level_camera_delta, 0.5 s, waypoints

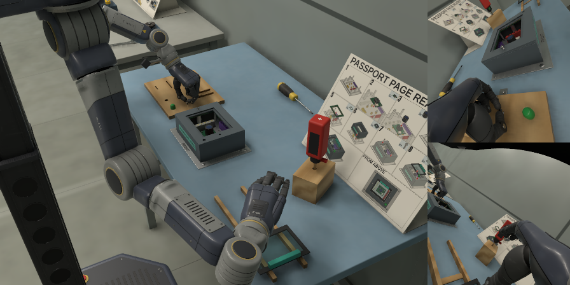R 67 693 710, 22 74 63, 25 -67 70, 96, tips 15 -12 123, 21 106 124, 4 106 125, -13 107 122, -28 104 102. L -135 826 1372, 4 100 -5, -82 6 56, 0, tips 18 -36 106, 19 -54 108, 7 -44 67, -10 -40 60, -21 -41 54. Base. Camera 845, -3 59 81, 100 6 0

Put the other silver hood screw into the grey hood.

R500500500t500500500 L513430469500506500500t501493497i501506497m500500496r500499498l500500497 B500500500
